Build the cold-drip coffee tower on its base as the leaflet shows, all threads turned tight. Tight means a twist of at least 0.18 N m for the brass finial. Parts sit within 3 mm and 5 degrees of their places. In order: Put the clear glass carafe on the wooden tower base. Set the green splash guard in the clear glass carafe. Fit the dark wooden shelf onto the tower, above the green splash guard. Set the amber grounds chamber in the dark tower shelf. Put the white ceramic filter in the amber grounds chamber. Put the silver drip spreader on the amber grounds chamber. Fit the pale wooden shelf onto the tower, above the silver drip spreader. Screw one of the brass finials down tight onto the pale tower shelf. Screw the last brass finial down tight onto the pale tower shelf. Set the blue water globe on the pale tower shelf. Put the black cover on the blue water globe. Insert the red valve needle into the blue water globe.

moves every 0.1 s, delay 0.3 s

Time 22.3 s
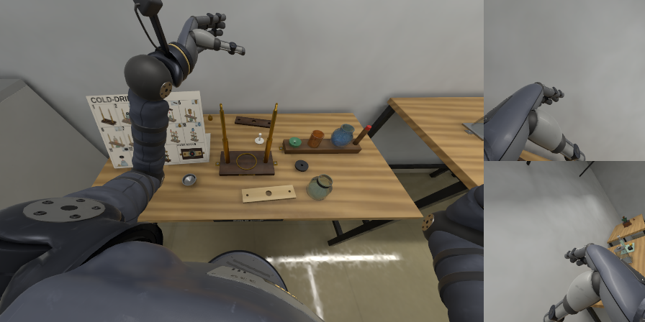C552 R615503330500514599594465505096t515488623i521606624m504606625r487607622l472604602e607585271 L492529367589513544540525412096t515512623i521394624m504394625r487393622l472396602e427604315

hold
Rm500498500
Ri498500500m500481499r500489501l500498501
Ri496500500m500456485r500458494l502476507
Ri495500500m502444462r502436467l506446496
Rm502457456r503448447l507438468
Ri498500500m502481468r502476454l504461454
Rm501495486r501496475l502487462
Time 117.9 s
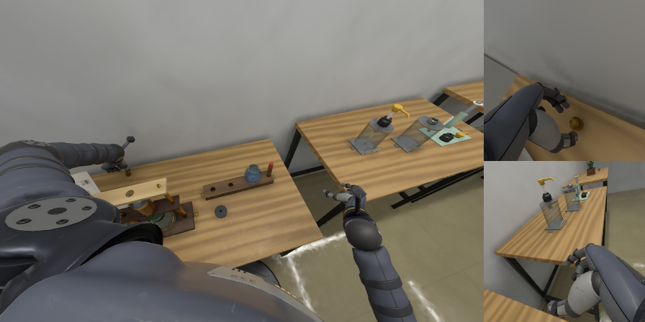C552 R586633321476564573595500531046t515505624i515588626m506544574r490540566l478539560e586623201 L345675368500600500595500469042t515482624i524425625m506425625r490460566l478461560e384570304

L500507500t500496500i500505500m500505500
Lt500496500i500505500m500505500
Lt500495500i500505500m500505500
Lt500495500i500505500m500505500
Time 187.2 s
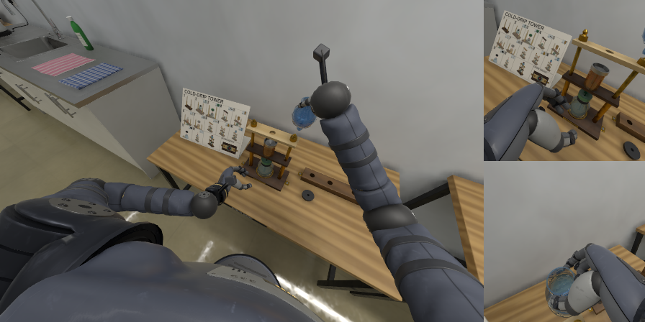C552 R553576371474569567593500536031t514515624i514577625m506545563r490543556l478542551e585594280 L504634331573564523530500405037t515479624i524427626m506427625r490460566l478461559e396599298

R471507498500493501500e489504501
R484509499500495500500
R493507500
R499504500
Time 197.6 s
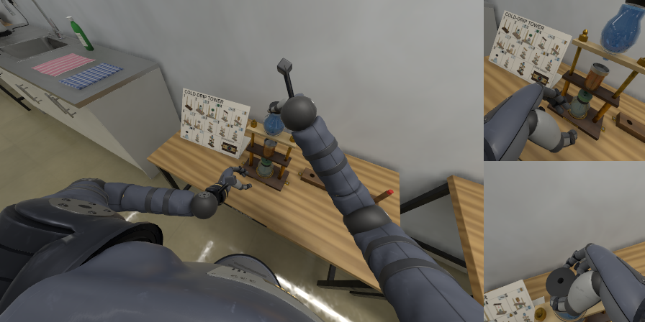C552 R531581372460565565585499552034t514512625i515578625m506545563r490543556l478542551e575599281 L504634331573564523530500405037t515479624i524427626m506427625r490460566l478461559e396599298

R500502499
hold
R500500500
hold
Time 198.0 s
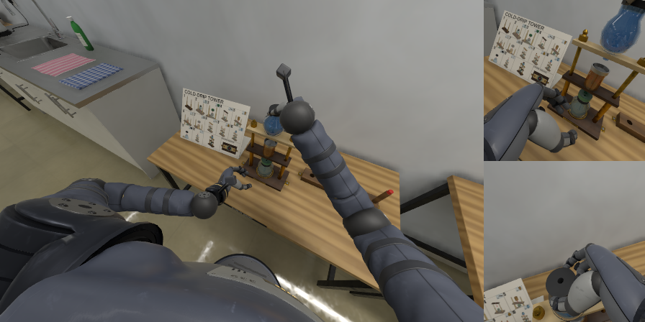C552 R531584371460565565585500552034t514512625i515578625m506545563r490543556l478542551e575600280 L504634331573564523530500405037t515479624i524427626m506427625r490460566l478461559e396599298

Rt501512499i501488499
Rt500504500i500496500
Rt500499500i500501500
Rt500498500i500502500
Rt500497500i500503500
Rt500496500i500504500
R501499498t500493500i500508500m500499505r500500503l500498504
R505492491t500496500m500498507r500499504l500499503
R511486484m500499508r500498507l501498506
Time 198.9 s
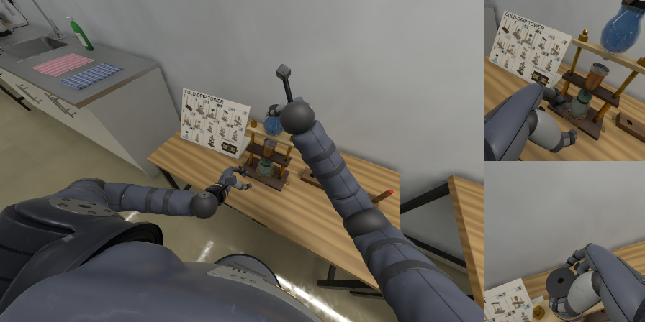C552 R531584371460565565585500552039t514510625i515581626m506545563r490543556l478542551e575600280 L504634331573564523530500405037t515479624i524427626m506427625r490460566l478461559e396599298

R519491480500503500500t501500500m500500506l501500503
R526500480500506500500t501503500i501497500m500500505r500499506l501499505e516506489
R530508481500508500500t500511500i500490500e518509485
R532513483500510500500i500490500e517511482
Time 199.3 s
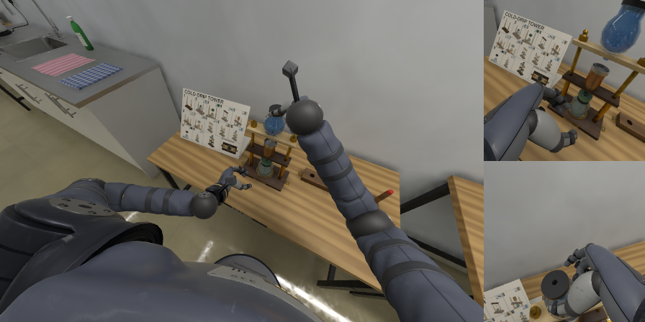C552 R534580367460564565585499552046t515505625i515589626m506544570r490541562l478540556e577600279 L504634331573564523530500405037t515479624i524427626m506427625r490460566l478461559e396599298

R536518482500512501500t500510500i500490500e516513477
R540521480500513500500t500509500i500490500e517514473
R542523479500513500500t500508500i500494500e518514470
R542524479501514500500t500502500i500495500e517513469
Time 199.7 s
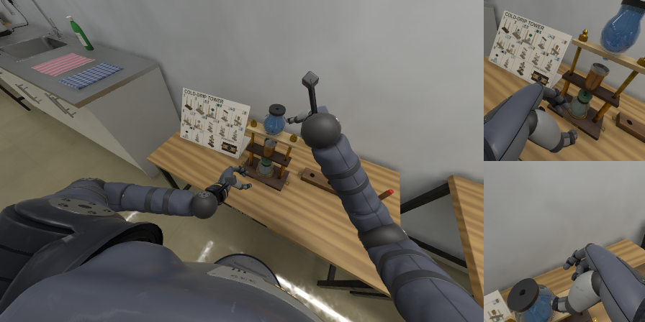C552 R548584359469564570592500540032t515514625i515579626m506543574r490540566l479539559e584604273 L504633331573564523530500405037t515479624i524427626m506427625r490460566l478461559e396599298

R542525480501514500500t500503500e516512469
R542526481500514500500t501503499i501493499r500500499e514510469
R542526481500514500500t500502500i500499500r500499500e513508469
R542526481500514500500e511507469
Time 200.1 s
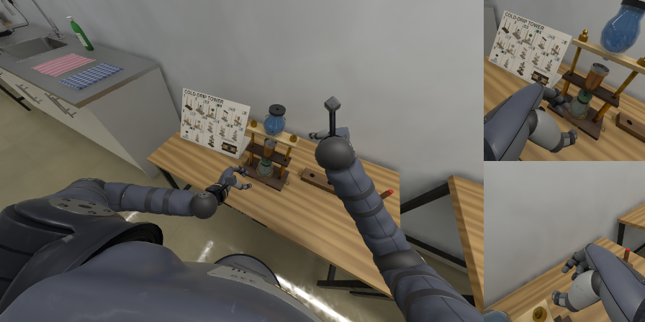C552 R566594350484563576598500521022t515521625i515572626m506543574r490541566l479539559e591610260 L504634331573564523530500405037t515479624i524427626m506427625r490460566l478461559e396599298

R543526481500514500500e510506471
R542526481500514500500e509505472
R542526481500514500500r500501500e508503474
R542526481500515500500e507502475
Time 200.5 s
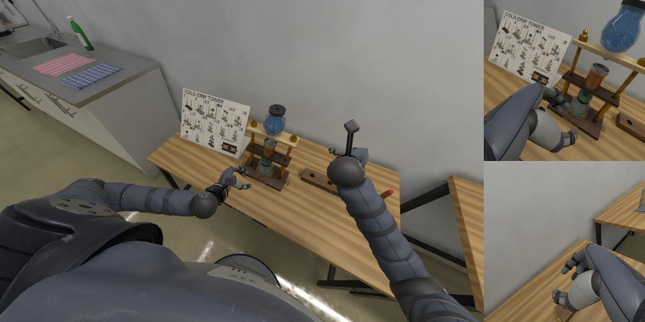C552 R585605342499563577600500501019t515523625i515570626m506543574r490540566l479539559e597614246 L504634331573564523530500405037t515479624i524427626m506427625r490460566l478461559e396599298

R542526482501515500500e506501478
R542526482501514499500e505501480
R542527482500514500500e504501482
R542527482500514500500e502500485
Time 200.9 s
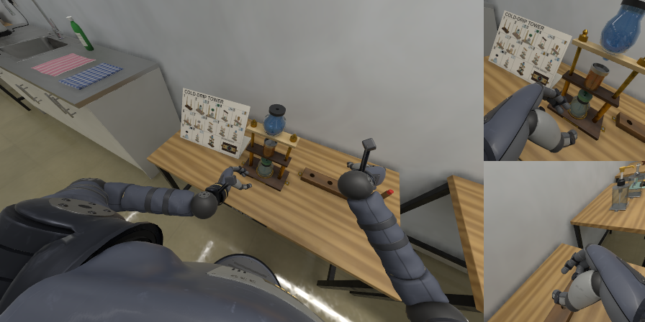C552 R604617334516563576598500479019t515523625i515570626m506543574r490540566l479539559e601615235 L504634331573564523530500405037t515479624i524427626m506427625r490460566l478461559e396599298

R542526483500514500500e501500488
R542526483500514500500e501500491
R541526485500513500500e501500494
R538525487500512499500e500500498
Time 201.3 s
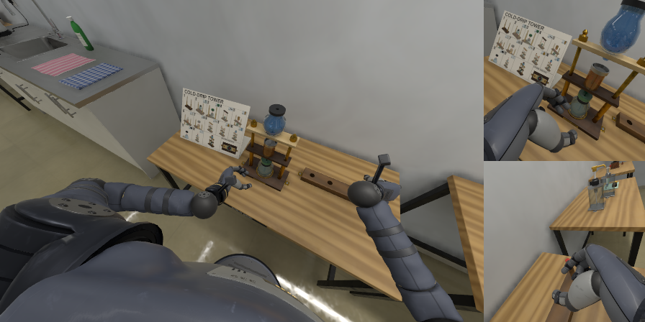C552 R623628326531562572592500460019t515523625i515570626m506543574r490540566l479539559e603615226 L504634331573564523530500405037t515479624i524427626m506427625r490460566l478461559e396599298

R532521490500510499500e500500501
R525517493500508500500
R517512497500505500500
R509507499500503500500
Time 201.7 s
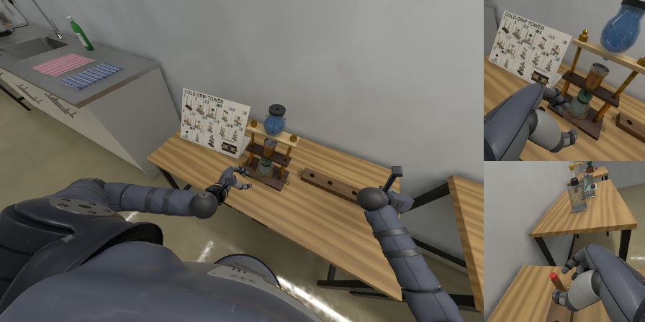C552 R641639320545562565582500443019t515523625i515570626m506543574r490540566l479539559e603615224 L504634331573564523530500405037t515479624i524427626m506427625r490460566l478461559e396599298

R504503500
hold
hold
hold
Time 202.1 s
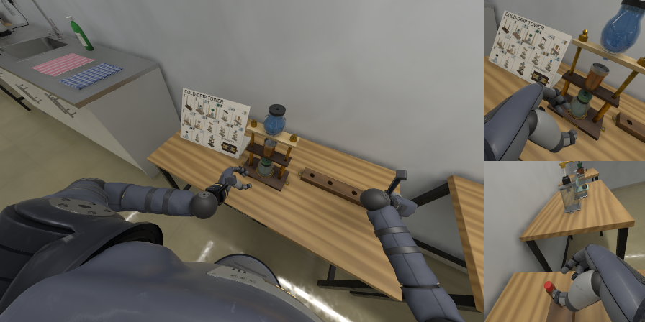C552 R648644318549562562578500438019t515523625i515570626m506543574r490540566l479539559e603615225 L504634331573564523530500405037t515479624i524427626m506427625r490460566l478461559e396599298

R504505507
R508511513
R509513513
R509511511t500506500i500494500
R508510510
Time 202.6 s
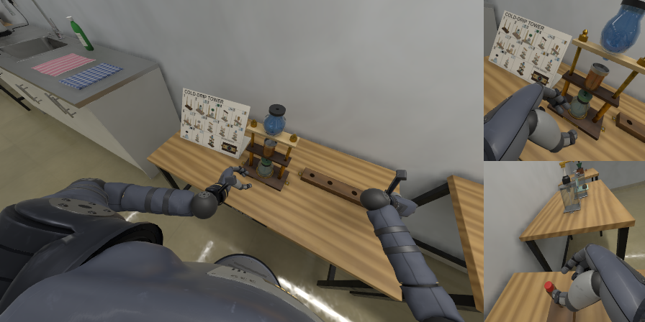C552 R649645320549562562578500438019t515523625i515570626m506543574r490540566l479539559e602615226 L504634331573564523530500405037t515479624i524427626m506427625r490460566l478461559e396599298

R507509509t500506500i500493500
R505507506t500506500i500493500
R503504504t500505500i501493500
R501501502t500505500i501493500
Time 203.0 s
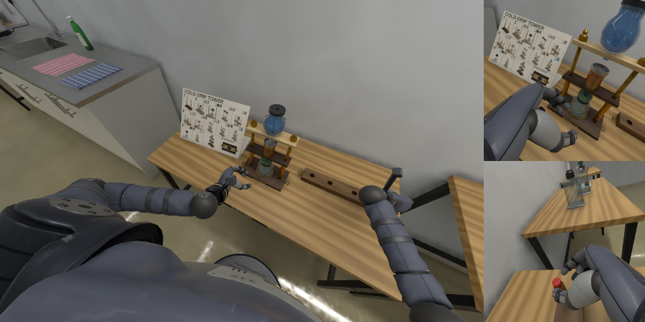C552 R653650325549562562578500438013t515527625i515566626m506543574r490540566l479539559e601616232 L504634331573564523530500405037t515479624i524427626m506427625r490460566l478461559e396599298

Rt500503499i501496499
Rt500508497i501491496m500500499r500500498l500500499
Rt501513495i502486494m500500497r500500497l500500497
Rt501516495i502485494l501500497
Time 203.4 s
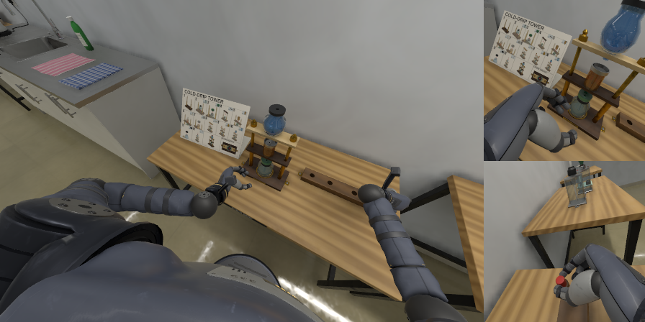C552 R654652327549562562578500438006t515531625i516561627m506543574r490540566l479539559e600615234 L504634331573564523530500405037t515479624i524427626m506427625r490460566l478461559e396599298

R500500500t502515495m500500497r500500497
Rm500500497r500500497l501501498
Rm500500497l501500498
R500498500m500500497r500500497l500500498
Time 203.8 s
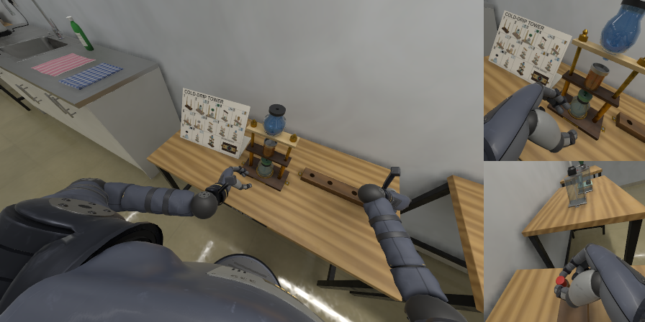C552 R654652327549562562578500438004t515532624i516559625m506544572r490540564l479539557e600615234 L504634331573564523530500405037t515479624i524427626m506427625r490460566l478461559e396599298

R500487500t502514496m500500497l500500498e506496499
R500475500
R500466500m500500497r500501497l500501498
R500463500
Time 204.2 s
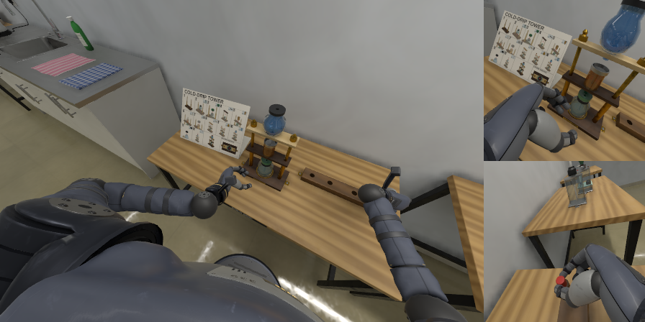C552 R654651327549562562578500438004t515532624i516559625m507544568r490540560l479540554e600615234 L504634331573564523530500405037t515479624i524427626m506427625r490460566l478461559e396599298

R500462500m500500497l500501498
R501462500e511491502
R500462500m500501498r499501499l500501499e511490503
R499463501e509491504
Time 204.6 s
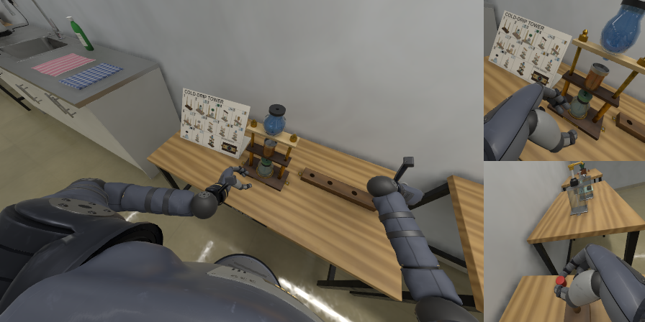C552 R654637327549562562578500438004t515532624i516559625m507544565r490541557l479541552e604613234 L504634331573564523530500405037t515479624i524427626m506427625r490460566l478461559e396599298

R494465506500497500500
R487467512500493500500t502515495i502486495r500502499
R479468520500488500500
R474469525500485500500
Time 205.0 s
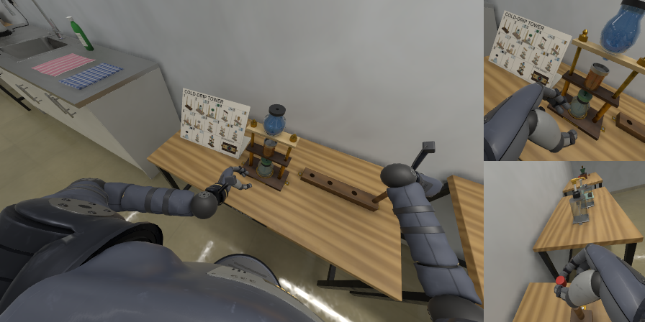C552 R653619328548562563580500439005t515532624i516559625m507545563r490542556l478542551e609609236 L504634331573564523530500405037t515479624i524427626m506427625r490460566l478461559e396599298

R469470528500483500500e504492513
R467471527500482500500e504491513
R465471524500482500500e503492512
R463469521501482500500e501493512
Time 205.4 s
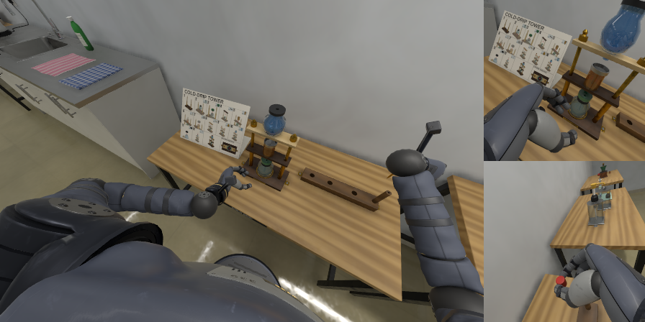C552 R644607337536562570589500454005t515532624i516559625m507545563r490543556l478542551e609607239 L504634331573564523530500405037t515479624i524427626m506427625r490460566l478461559e396599298

R461468517501482500500e501493512
R461467513500482500500e501492513
R461467510500483500500e501491514
R460467508500484500500e500490516
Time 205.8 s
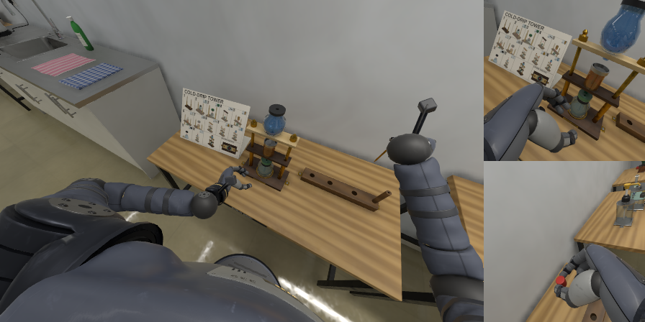C552 R627594347516562577598500479005t515532624i516559625m507545563r490543556l478542551e610603245 L504634331573564523530500405037t515479624i524427626m506427625r490460566l478461559e396599298

R459468507500484500500e499490518
R459468506500484500500e497489520
R458468506500485500500e495488522
R457469507500486501500e492487525
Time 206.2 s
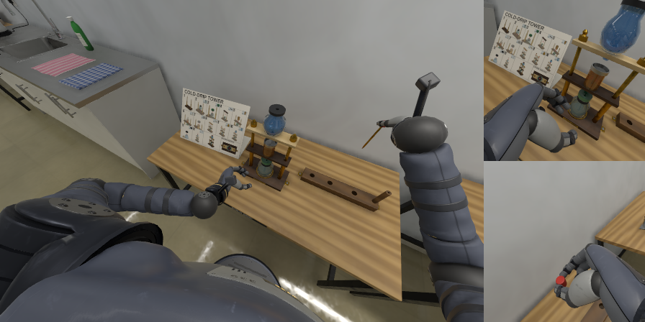C552 R609579351497562579600500504005t515532624i516559625m507545563r490543556l478542551e610599252 L504634331573564523530500405037t515479624i524427626m506427625r490460566l478461559e396599298

R456472508500487501500
R456474509500488500500
R454476511500489500500
R453478512500490500500e481484530
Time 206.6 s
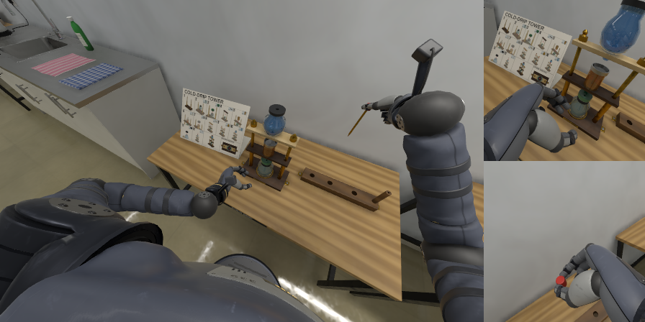C552 R590566354480562576597500525005t515532624i516559625m507545563r490543556l478542551e608594261 L504634331573564523530500405037t515479624i524427626m506427625r490460566l478461559e396599298

R452480514500492500500e479483529
R452482515500493500500e478481528
R451484516500494500500e484475525
R450487516500495500500e490466523
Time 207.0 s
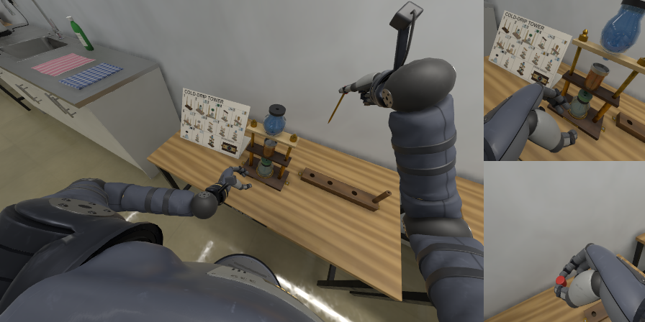C552 R567555359468562571591500541005t515532624i516559625m507545563r490543556l478542551e598586277 L504634331573564523530500405037t515479624i524427626m506427625r490460566l478461559e396599298

R451489517500495500500e493461520
R453491516500495500500e491459518
R460495513500496501500e493464513
R470500510500497501500e493474509
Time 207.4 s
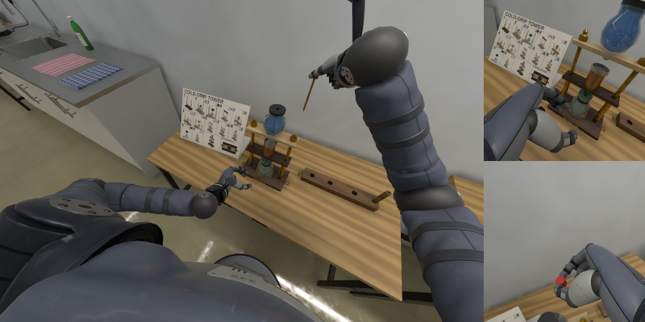C552 R548550365463562569588500548005t515532624i516559625m507545563r490543556l478542551e593576286 L504633331573564523530500405037t515479624i524427626m506427625r490460566l478461559e396599298

R482504506e498484504
R492505503500499500500e501491501
hold
hold
